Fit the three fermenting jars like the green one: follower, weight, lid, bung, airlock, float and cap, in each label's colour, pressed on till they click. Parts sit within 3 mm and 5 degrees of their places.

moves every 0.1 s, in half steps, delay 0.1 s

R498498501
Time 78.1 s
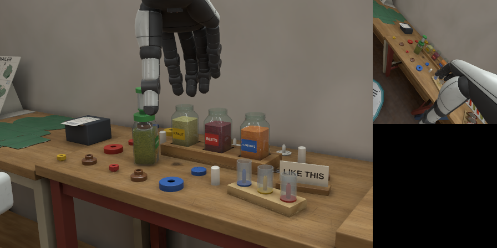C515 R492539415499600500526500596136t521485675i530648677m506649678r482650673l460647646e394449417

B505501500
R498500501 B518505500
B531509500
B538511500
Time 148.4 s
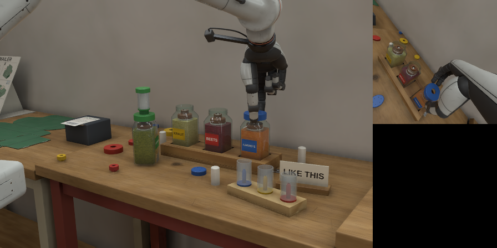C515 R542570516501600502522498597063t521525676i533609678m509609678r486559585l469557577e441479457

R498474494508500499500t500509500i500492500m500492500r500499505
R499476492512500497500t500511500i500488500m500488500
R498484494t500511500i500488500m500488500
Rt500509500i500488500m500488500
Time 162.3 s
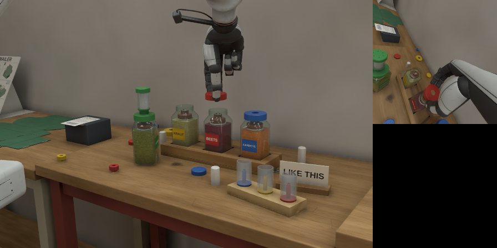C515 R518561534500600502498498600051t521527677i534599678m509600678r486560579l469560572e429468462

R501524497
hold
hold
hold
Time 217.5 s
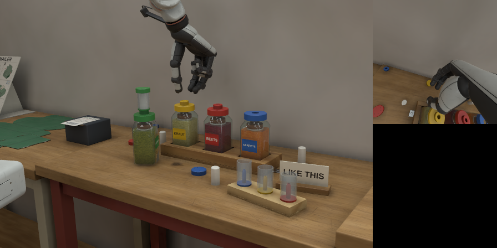C515 R496562570484599501579513560034t521538676i533594678m509594678r486557593l470555584e412464477

R456528563503534492500
R456528563505534491500
R457528560507534491500
R457532560509536490500
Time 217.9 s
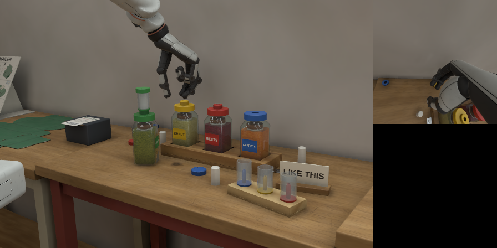C515 R487568585489599506593508536034t521538676i533594678m509594678r486557593l470555584e408466485

R459532558511534489500
R459534558513534488500
R461534554513534490500
R461536552514534492500
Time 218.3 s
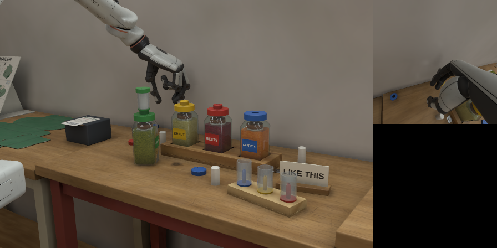C515 R479575599499599515599499511034t521538676i533594678m509594678r486557593l470555584e403472495

R463536552512534493500
R463538552510532494500
R463540554511534496500
R466542550510534498500
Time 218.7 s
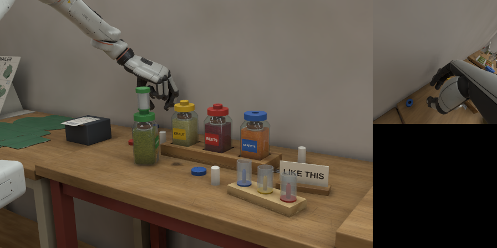C515 R471584611510597522599493485034t521538676i533594678m509594678r486557593l470555584e399482507

R471542542509534501500
R477542535508532503500
R485538521506524504500
R493532509503516503500
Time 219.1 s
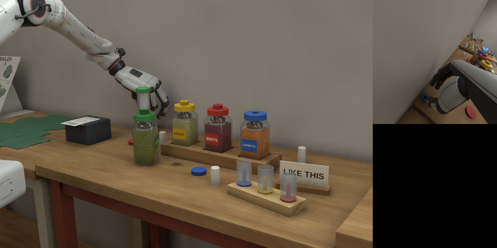C515 R465593621517595525591495459034t521538676i533594678m509594678r486557593l470555584e397500519

R498514501501508502500
hold
hold
R501498497
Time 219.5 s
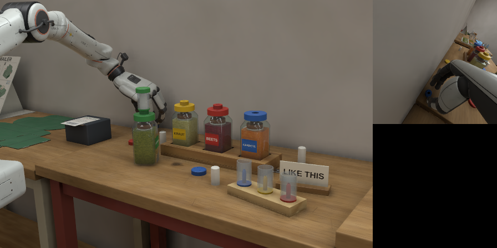C515 R464598623517595525588497452034t521538676i533594678m509594678r486557593l470555584e396508523

hold
hold
R503498497
R504498499
hold
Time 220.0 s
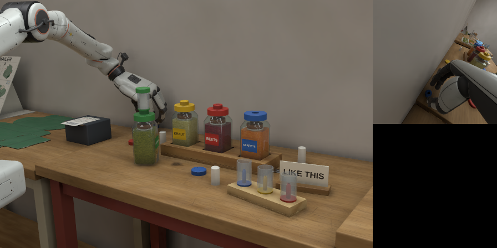C515 R464598623517595525588497452034t521538676i533594678m509594678r486557593l470555584e397508522

R501498497
hold
hold
R505510507
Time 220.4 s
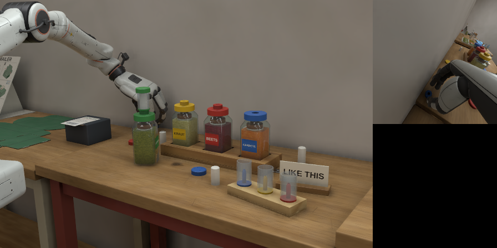C515 R465598623517595525588497452034t521538676i533594678m509594678r486557593l470555584e397508522

R510522513
R508528510
R503518503502500499500
R500506500
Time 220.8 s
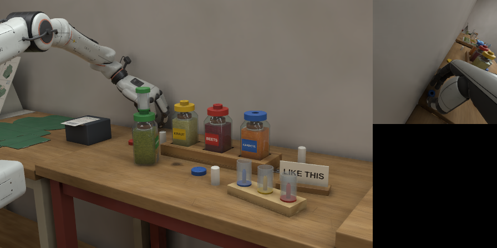C515 R466602625517596524588497452034t521538676i533594678m509594678r486557593l470555584e398515524

hold
hold
Rt500505500i500495500m500495500
Rt500511500i500490500m500489500
Rt500502500i500499500m500499500r500501499
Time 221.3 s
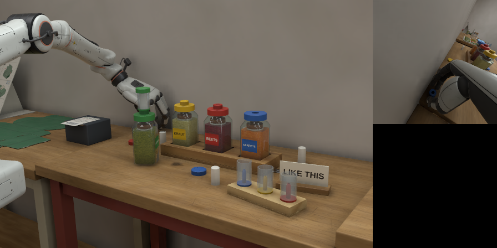C515 R466603625517595525588497452033t522539676i533593678m509593678r486557593l470555584e398515524

Rt500502500i500499500m499500500r500501498l500500498
Rt500502500i500499500m499500500r500501497l500501497
Ri500497500m500497500r500500497
Rr500500497l500500498
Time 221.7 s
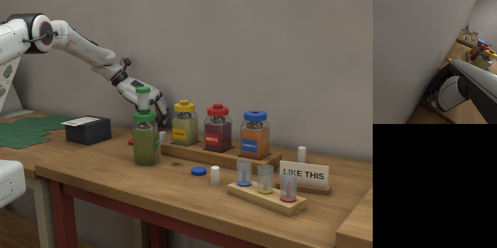C515 R466603625517595525588497452023t522544677i534589678m509589677r486558592l470556583e398515524

hold
R500498496498496501500t500502499i500498499
R499498492496490501500
R497500488494486502500i500499500
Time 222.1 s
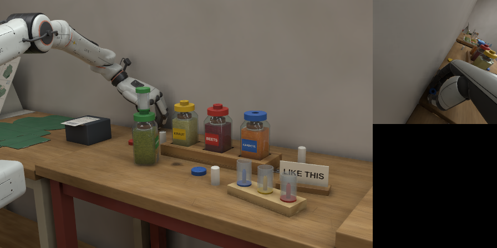C515 R466603625517596524588497453019t522547677i534587678m509587677r486557589l470556581e398515524

R497498486491484504500m500499500
R498498486487484505500
R499500487485484506500
R498500490483484507500
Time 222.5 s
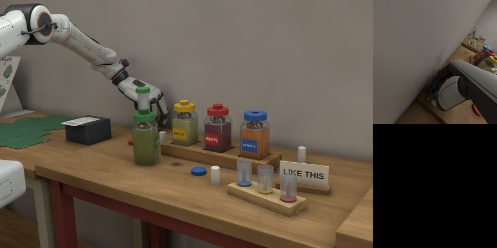C515 R466603622512597520593496464019t522547676i534587678m509587678r486557589l470556581e398509522

R498500490483484505500
R498500490481484506500
R498500490478486504500
R497502493484488502500
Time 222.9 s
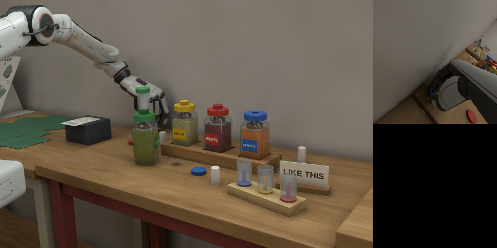C515 R465603620505600507597497477018t522547676i534587678m509586678r486557589l470556581e399511523

hold
R499500496498498501500
hold
R501500497
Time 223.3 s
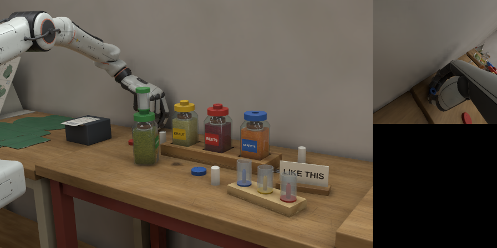C515 R464603619504600499598496482018t522547676i534587678m509586678r486557589l470556581e400514524

hold
Rt500504499i499497499m500497499r500501499l501501499
Rt500506499i499496499r500501496l501501497
R501494497
R501486497r499501496l500501497
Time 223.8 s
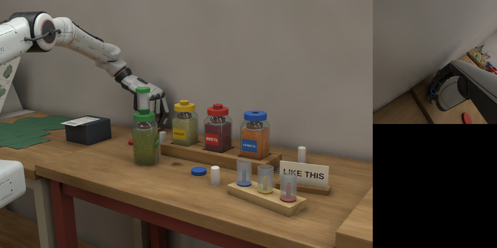C515 R464603619503600499598496482017t522548676i533586678m509586677r486558587l470557579e400514524

R502470495500498500500r499501496l500501497
R506452489501490502500l500501497
R520440475500482504500r500501496l500501497
R534434456500476504500
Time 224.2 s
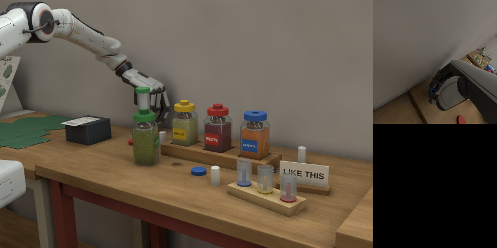C515 R466596617503600499599497487017t522548676i533586678m509586677r486559582l469558575e400508522

R544434439500472506500r500502498l500501498
R551438430499472509500
R557446427499474509500
R558450425499474509500
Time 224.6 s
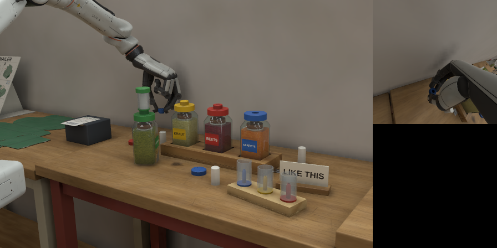C515 R476583604497600499600503509017t522548676i533586678m509586677r486560580l469559573e404486509

R557454423499474509500
R561456422501474508500
R560460420501474508500
R560462420501476508500
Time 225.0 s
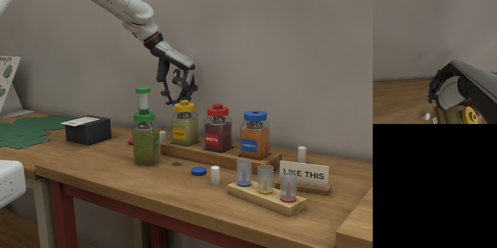C515 R488573587491600498595509529017t522548676i533586678m509586677r486561580l469559573e409473494

R562462419501476508500
R562466419503474507500
R562468417502474506500
R561470415503474503500
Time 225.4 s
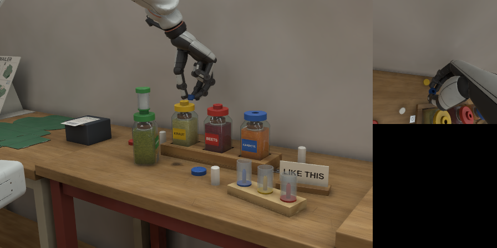C515 R502566570486599497587514547017t522548676i533586678m509586677r486561580l469559573e414467482

R562470417504474500500
R561472415506474498500
R557476417505474496500
R558478414507472491500
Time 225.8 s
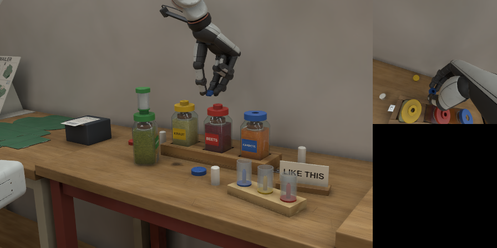C515 R515560552486599498576512564017t522548676i533586678m509586677r486561580l469559573e419465472

R558480414507472486500
R556484415507472484500
R556490415505470485500
R556496415504468488500
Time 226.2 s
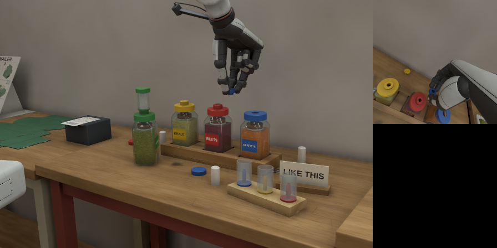C515 R529556534497600502561501579017t522548676i533586678m509586677r486561580l469559573e423464463

R555508422503468492500
R549522433500468496500
R533532452499472498500
R514532477500484500500
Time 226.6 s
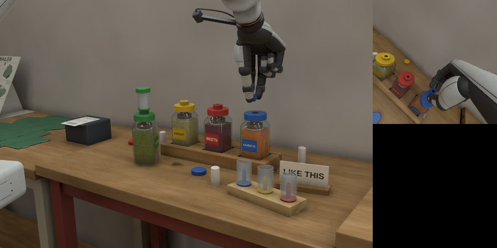C515 R541560518501600503540496592017t522548676i533586678m509586677r486561580l469559573e433470457

R503524492500494500500
R497512499
hold
hold
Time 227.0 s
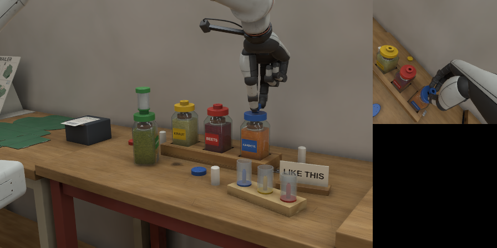C515 R542564516501600504535496594017t522548676i533586678m509586677r486561580l469559573e437474456

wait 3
R496496500
hold
R496498500
hold
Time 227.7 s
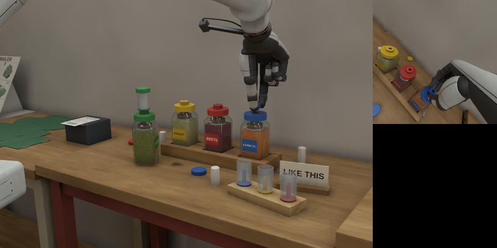C515 R542564516501600504535496593017t522548676i533586678m509586677r486561580l469559573e437474456

hold
R499500498502498506500
R499504496504498509500
R499506496503500507500i500497499m499497499r500501499
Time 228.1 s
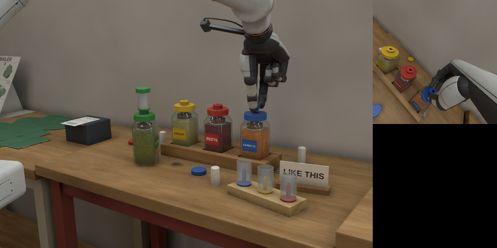C515 R542564516499600504535496594017t522548676i533586678m509586677r486561580l469559573e438475456

R497502499
R498500501
R497502499t500503499i500498499m500498499r499500500
R497502499r500499502l501499501
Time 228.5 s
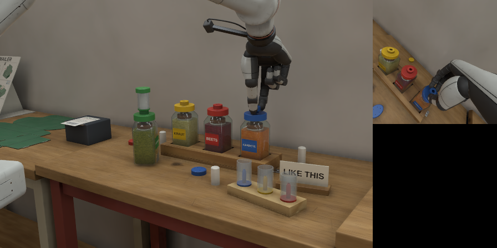C515 R542566516496600505535496594016t522548676i534585678m508585677r486561579l469559572e439476456

R497500499l501499502
Ri499499500r500499502
hold
hold
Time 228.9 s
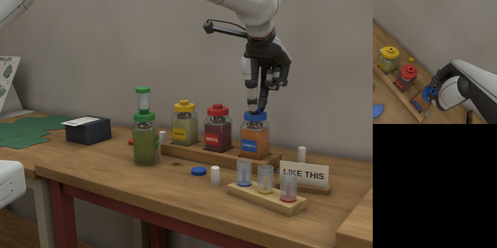C515 R542566516496600505535496594017t522548676i534586678m508585677r486560582l469558574e439476456

Rt500501500i500499500m500499500
Rt500499500i501500500m500501500r500500499
Rt500498500i501501500
Rt500497500i500502500m500502500
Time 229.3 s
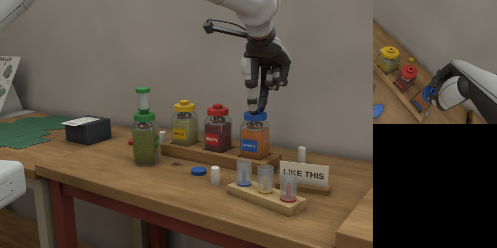C515 R542566516496600505535496594018t522548676i534586678m508587678r486560582l469558574e440477456

Rt500497500i500502499m500502499
Rt500496500i500502499
Rm500501500
R497498499t500496501
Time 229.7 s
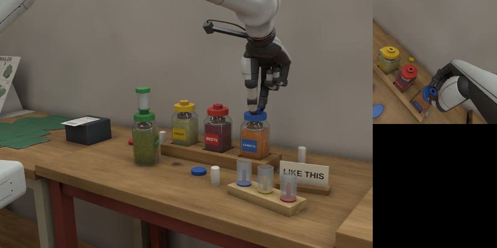C515 R542566516496600505535496594021t522546675i534589677m508589677r486560581l469558574e440477456

R497490499
R497482499501500497500t499498501i499500501m501499500r500497512l501497510
R497478497504500490500t500503501i499498501m501496501
R493480494506500487500t500504501
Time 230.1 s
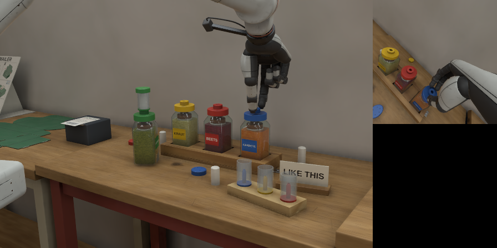C515 R542564516498600506535495594025t521543676i534589678m509588677r486557587l470556579e439476456

R493488494503502492500t500505500i500496500m500496500
Rt500505499
Rt501513496i499494498m499494497r500501497l500501498
Rt500504500i500496500m500497500r500500501l500500501
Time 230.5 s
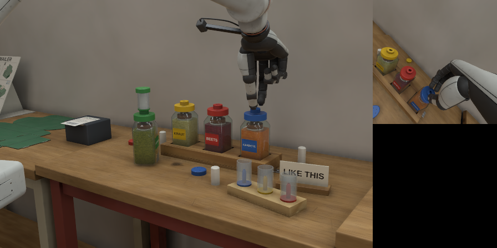C515 R541562515503600508535491593015t522549676i534585678m509584678r486557593l470555584e435472455

Rt499502501m500496501r500500501
Rt499498502i501499501
Rt500503500i500496500m500496500l501500500
Rt500505500i500495500m500494500
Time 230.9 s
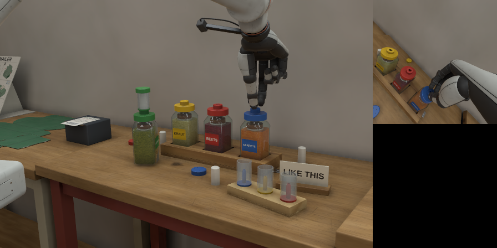C515 R541562515503600508535491593006t521553677i534582678m509580678r486557594l469555585e435472455

Rt500505500i500495500
R497498499t500504500i500495500m500496500
R497506499t500502499i500499499m500498499
R497514499t501513495i498494497m499493496r500500498l500501498
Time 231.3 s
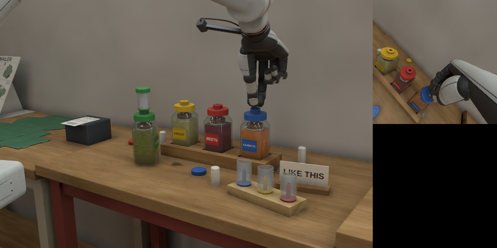C515 R541562515503600508535491593000t522558677i534576678m509574678r486557594l470555585e435472455

R497522497t503529488i497487495m498486493r500500496l501500496
R496532495t506543478i495480491m498479488r500500496l501500496
R495546493t506545476i495479490m498479488r500500496l501501496
R493558494498498501500i495480491r500500496l501501496
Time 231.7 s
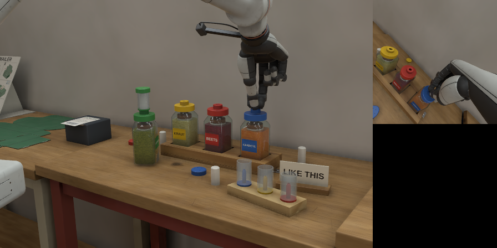C515 R541564515504599509535490593000t521561675i533573677m508570676r486557590l470556581e436472455

R495558493r500500496
R494556496i494481491r500501496l500501497
R492544497r500501496l500501497
R493526499r500501496l500501497
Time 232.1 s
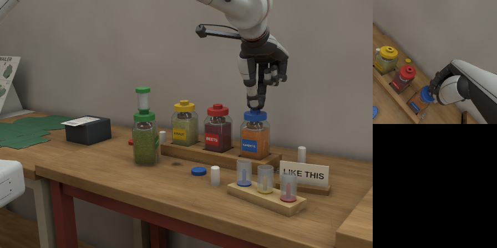C515 R541564515505599511535488593000t522562675i534572676m509569676r486557585l470557577e436472454

R497512499r499501496l500501497
R500500500
R498488501r499502498l500501498
R498478501t505542477m497482489l500501499
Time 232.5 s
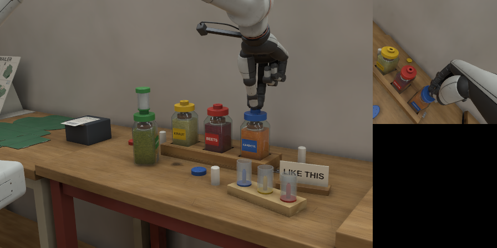C515 R541564515503600509535491593000t522562675i533573677m509570676r486558581l469558573e436472455

R497478499t503528486i497489495m498491494r500500502l501500502
R497486499t500501497i500505499m499508499r500498505l501498507
Rt499481501i502515501m501518501r500498511l501498506
Rt499479502i502516501m501520502l501498509
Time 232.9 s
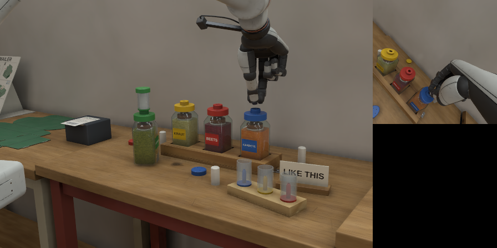C515 R541560515503600508535491593000t522563674i533576676m508573675r486558584l470557577e435472455

Ri500513502
Rr500500503l501498504
R496496495500502500500r500500503l500499502
R496486478500508500500t500493500i500506500m500506500r500500502
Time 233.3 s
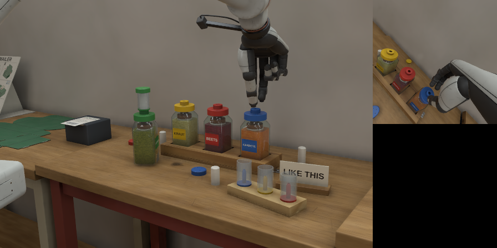C515 R541560515503600508535491593027t521543676i534591678m509591677r486557592l470555584e435472455

R495480457498516501500t500493500i500507500
R495492433498522501500
R495510413498524501500i500502500
R494524405499522503500
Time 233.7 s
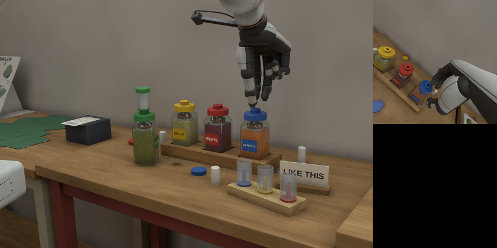C515 R541559504504600507547492588040t521536676i534598678m509597677r486557594l470555585e430467451

R495528407496522501500
R494534410496520501500
R495536412496520501500
R495540412496520501500
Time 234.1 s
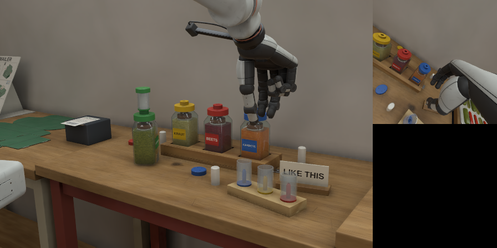C515 R540566484503600505561494579041t521536676i534598678m509597677r486557594l470555585e426463445

R494542416496520501500
R495548424498520501500
R497550434498520501500
R497544456496516501500
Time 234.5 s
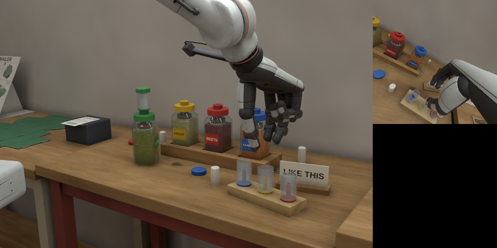C515 R539576466503600504573495569041t521536676i534598678m509597677r486557594l470555585e426463440

R497534477496510500500
R498518494497504499500
hold
hold
